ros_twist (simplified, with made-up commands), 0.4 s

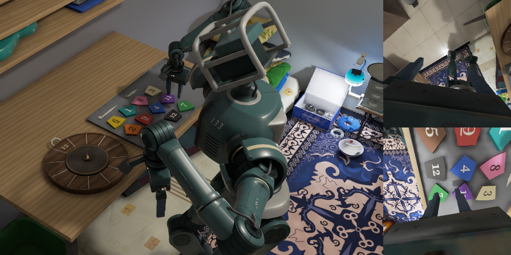R 117 -544 88, 0 -1 -100, 83 -56 0, 37. L 329 259 387, 0 0 -100, 0 -100 0, 110. Base. Camera 495 1154 1412, -20 -73 -65, -98 21 6

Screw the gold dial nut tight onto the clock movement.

right_twist: {linear: {x: -0.229, y: -0.165, z: 0.003}, angular: {x: 0.01, y: -0.01, z: 0.00}}
right_gripper: {position: 0.034}
left_twist: {linear: {x: 0.000, y: 0.000, z: 0.000}, angular: {x: 0.00, y: 0.00, z: 0.00}}
left_gripper: {position: 0.110}
cmd_vel: {linear: {x: 0.000, y: 0.000}, angular: {z: 0.000}}
